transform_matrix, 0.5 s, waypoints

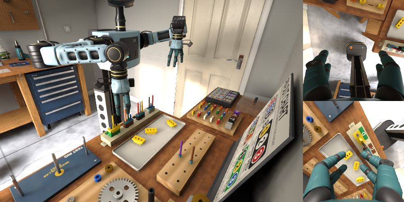R 375 -425 167, -1 2 -100, -71 70 1, 33, tips 19 -25 131, 19 24 131, -19 24 131, -19 -24 131. L 408 68 261, 0 0 -100, 0 -100 0, 112, tips 19 66 131, 19 -66 131, -19 -66 131, -19 66 131. Base. Camera 738 -850 482, -42 78 -46, 88 48 2
right matrix: -0.701 -0.714 -0.005 0.375 -0.714 0.700 0.016 -0.425 -0.007 0.015 -1.000 0.167; gripper: 0.033; thumb: 0.019 -0.025 0.131; index: 0.019 0.024 0.131; middle: -0.019 0.024 0.131; ring: -0.019 -0.024 0.131
left matrix: 1.000 -0.001 -0.002 0.408 -0.001 -1.000 0.003 0.068 -0.002 -0.003 -1.000 0.261; gripper: 0.112; thumb: 0.019 0.066 0.131; index: 0.019 -0.066 0.131; middle: -0.019 -0.066 0.131; ring: -0.019 0.066 0.131
base: 0.000 0.000 0.000

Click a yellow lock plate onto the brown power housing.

right matrix: -0.999 -0.046 -0.003 0.433 -0.046 0.999 0.001 -0.408 0.002 0.001 -1.000 0.096; index: 0.019 0.025 0.131; ring: -0.019 -0.025 0.131
left matrix: 1.000 0.000 -0.001 0.408 0.000 -1.000 0.002 0.068 -0.001 -0.002 -1.000 0.261
